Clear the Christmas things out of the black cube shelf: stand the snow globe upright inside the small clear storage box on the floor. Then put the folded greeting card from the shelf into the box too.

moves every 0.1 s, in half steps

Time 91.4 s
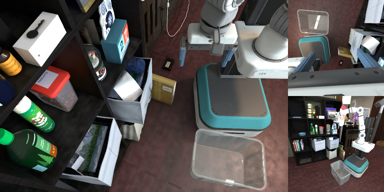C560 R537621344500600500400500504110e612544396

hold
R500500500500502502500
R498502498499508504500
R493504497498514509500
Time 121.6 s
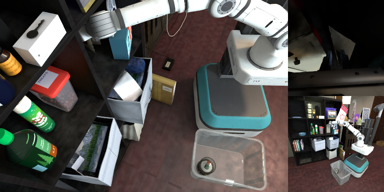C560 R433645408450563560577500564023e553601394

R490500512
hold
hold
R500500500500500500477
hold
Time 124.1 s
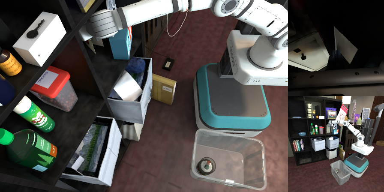C560 R435641405450563560577500564000e555599392

R505500487
R514500470
R525500454500502500500
R529500445
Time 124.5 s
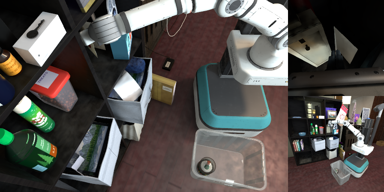C560 R439641398450562560577500564000e557597390

R535500440
R541500441
R550500445500498500500
R557500447500494500500
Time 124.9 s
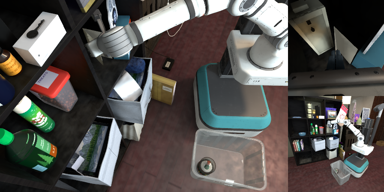C560 R448641386449562560576500565000e563592385

R566500454500492500500
R571500459500492498500
R575500460500492498500
R580500461498492498500
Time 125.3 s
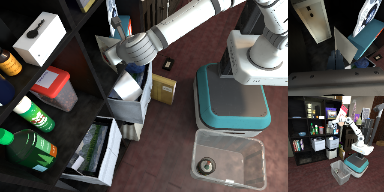C560 R461641378446562557573500569000e574581383

R586500460498494500500
R590500459500494500500
R593500456500494498500
R595500458500496498500
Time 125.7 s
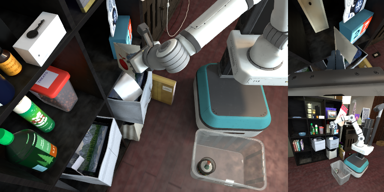C560 R483641368443562553569500573000e588572384

R597502457500496500500
R599504457500496500500
R601510457500496500500
R599522457500496500500
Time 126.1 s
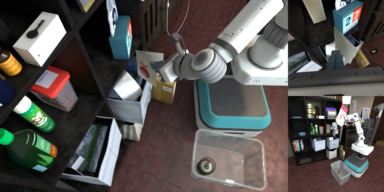C560 R504643360441562552566501575000e601566384

R598534459500496500500
R596542462498496498500
R592552463500496498500
R589558465500496498500
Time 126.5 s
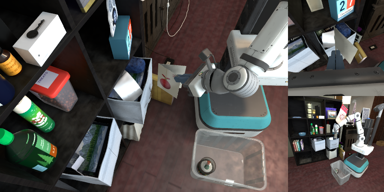C560 R522650353439562550564501577000e609563382

R585566468500496498500
R584568470500496498500
R580574471500494498500
R578578474500494500500
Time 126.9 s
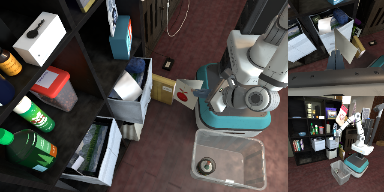C560 R542667346437562547560501580000e613565376

R575580476500496500500
R573584477500496498500
R571584477500496498500
R569586480500496498500
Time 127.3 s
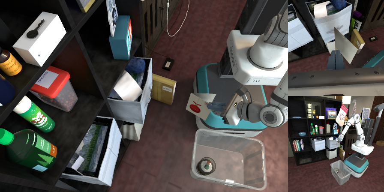C560 R557684341435561545558501582000e615570364

R567588480500496498500
R567588480500496500500
R565590480500496500500
R563592481500496498500
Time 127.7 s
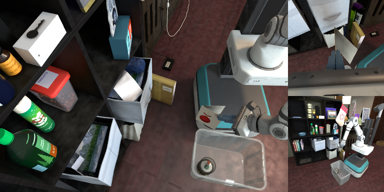C560 R570701338434561544555501583000e618580349

R560592482500496498500
R558594482500496500500
R554598483500496500500
R550598486500496498500
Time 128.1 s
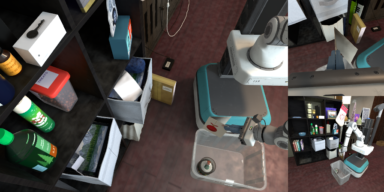C560 R583724333432560542553500585000e625595333

R546600486498496498500
R542602487498496500500
R534606489
R529608492500498498500
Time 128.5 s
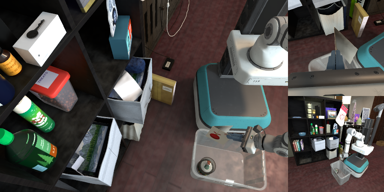C560 R591746331431560540551501586000e631615321

R520610496
R512610498
R504610499
R502610498
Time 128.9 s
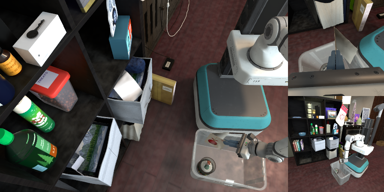C560 R593769331431561540550501586000e634637314

R500612500
R500612500
R500612500
R500610500
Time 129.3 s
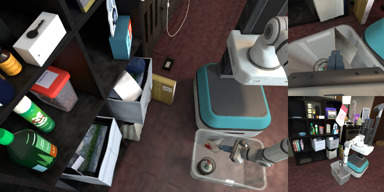C560 R593790331431561540551501586000e634661312

R500610500
R500606500
R500590500500500500500
R500572498
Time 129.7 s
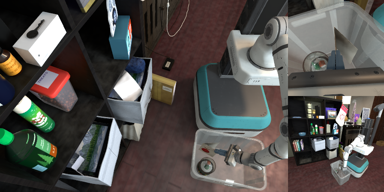C560 R593814331431560540551500586000e634684316

R502556498
R500544500498500498500
R500536500
R500532500
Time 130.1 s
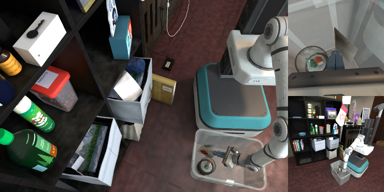C560 R593823331432561540551501586000e633694320

R500518500
R500506500
R500500500
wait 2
R500504500
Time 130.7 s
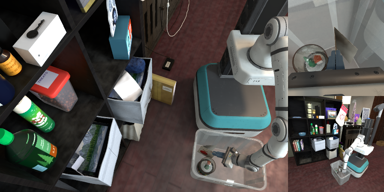C560 R593825331432561540551501586000e633697321

R500508500
R500510500
R500510500
R500510500
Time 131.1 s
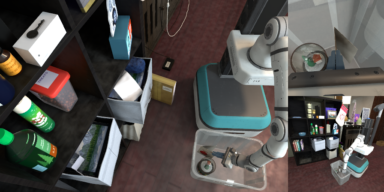C560 R593827331432561540551501586000e633699322

R500510500
R500500500
hold
hold
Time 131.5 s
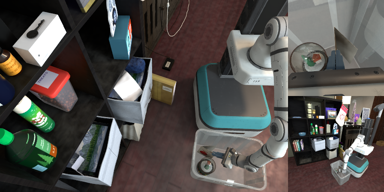C560 R593827331432561540551501586000e634699322

hold
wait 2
R500500500500500500522
hold
hold
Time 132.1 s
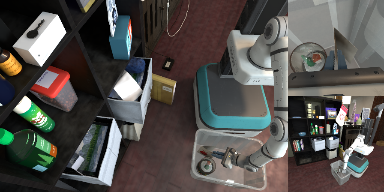C560 R593827331432561540551501586012e633699322

hold
hold
hold
R502496500
R504486497
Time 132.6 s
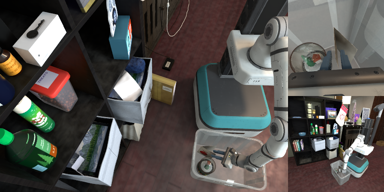C560 R593827331432561540551501586022e634699322

R505474497
R507460494
R509448494
R507436494
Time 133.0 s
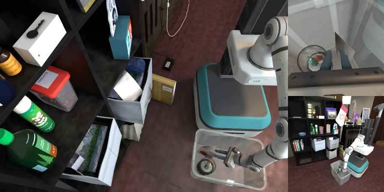C560 R595819330432561540551501586022e635691318

R506426499500500500540
R502414500500500500540
R500404500500500500540
R500400500500502502540
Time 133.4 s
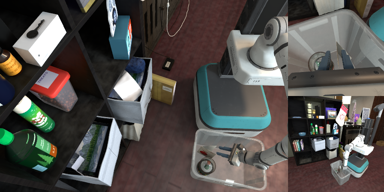C560 R595804329432562539550501586028e635672313

R500400500500502502540
R500400500502500500540
R498402500502500500540
R498412500500500502540
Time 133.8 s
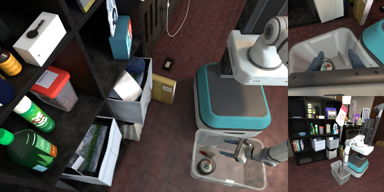C560 R596783329432562539550501586064e635651312

R500424502500502502540
R500444502502502500532
R500462500502500500500
R500482500
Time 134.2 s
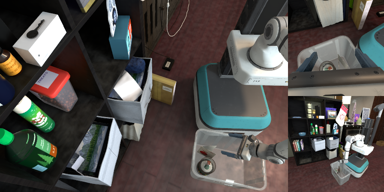C560 R595768329432561540551501586105e635639313

hold
hold
hold
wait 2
R498500500
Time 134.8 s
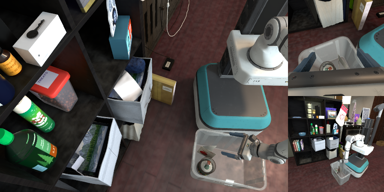C560 R596767329432561540551501586110e636639313

hold
hold
hold
hold
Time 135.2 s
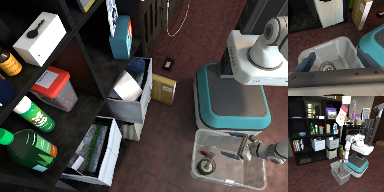C560 R595767329432561540551501586110e635639313

hold
hold
hold
hold
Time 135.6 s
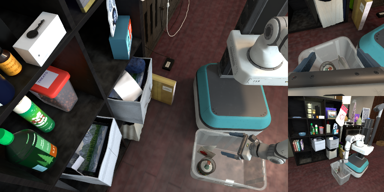C560 R595767329432561540551501586110e635639313

hold
hold
R500500500
done
